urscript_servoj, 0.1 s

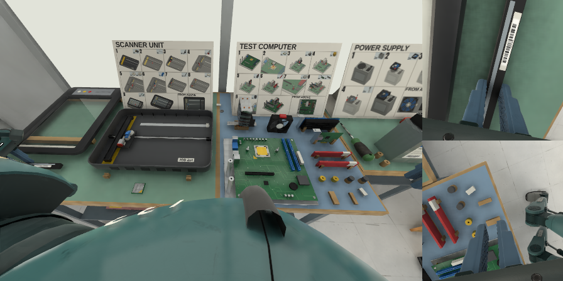R joints 103 83 -95 119 -85 96 -58, 359 -377 182, 0 -1 -100, -100 -6 0, 13. L joints 45 102 -81 71 111 -60 -112, 225 708 29, 0 1 -100, -97 -22 0, 17. Torso joints 371. Base. Head 14 50. Camera 104 19 494, 62 15 -77, 24 -97 0
servoj([1.8023, 1.4539, -1.6661, 2.0739, -1.4854, 1.6793, -1.0118]) # right
rq_move(225) # right
servoj([0.7931, 1.7780, -1.4171, 1.2440, 1.9409, -1.0495, -1.9634]) # left
rq_move(216) # left
set_torso([0.371])
set_base([0.000, 0.000, 0.0000])
set_head([0.2430, 0.8736])

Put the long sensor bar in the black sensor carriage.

servoj([1.8013, 1.4540, -1.6669, 2.0736, -1.4862, 1.6779, -1.0122]) # right
servoj([0.8258, 1.8289, -1.3382, 1.3058, 1.8881, -1.1474, -1.8781]) # left
rq_move(255) # left
set_base([0.000, 0.000, -0.0001])
set_head([0.2421, 0.8711])
